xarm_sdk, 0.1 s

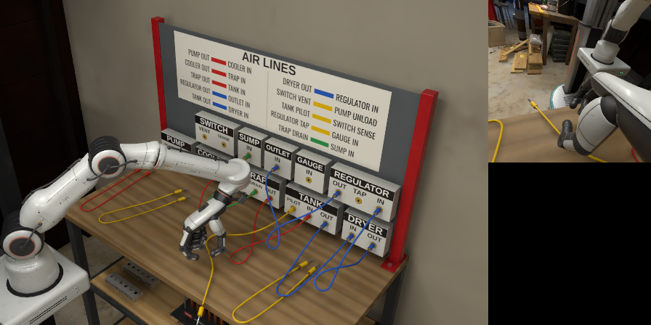R 428 -395 88, -23 -29 -93, -81 59 2, 17, tips 25 40 154, 24 94 157, 9 62 105, -14 57 94, -30 55 84. Base. Camera -499 -1284 1251, 67 53 -53, 62 -78 0
arm.set_servo_cartesian([428.2, -394.9, 88.4, 178.8, -21.8, -125.7])
arm.set_gripper_position(105)
arm.move_thumb(24.5, 39.7, 154.4)
arm.move_index(24.4, 94.0, 156.5)
arm.move_middle(9.1, 61.7, 105.4)
arm.move_ring(-13.9, 56.8, 93.8)
arm.move_little(-30.0, 55.4, 84.4)
base.move(0.0, 0.0, 0.0)

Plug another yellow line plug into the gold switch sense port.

arm.set_servo_cartesian([409.3, -421.6, 73.9, 179.6, -23.0, -135.1])
arm.set_gripper_position(107)
arm.move_thumb(24.6, 39.4, 154.5)
arm.move_index(24.4, 94.3, 156.5)
arm.move_middle(9.1, 61.9, 104.9)
arm.move_ring(-14.0, 56.8, 93.7)
arm.move_little(-29.7, 55.4, 84.2)
